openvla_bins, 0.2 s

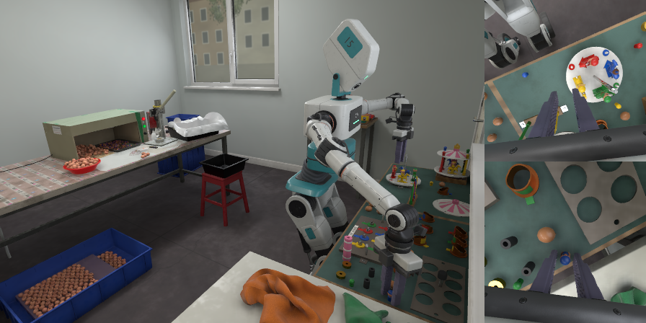R 432 391 867, 5 94 33, 26 30 -92, 31. L 813 -7 1539, 4 94 33, 77 -24 59, 29. Base. Camera 1448, -4 -94 -33

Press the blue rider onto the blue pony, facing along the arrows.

128 128 128 128 128 128 1 128 128 128 128 128 128 57 128 128 128
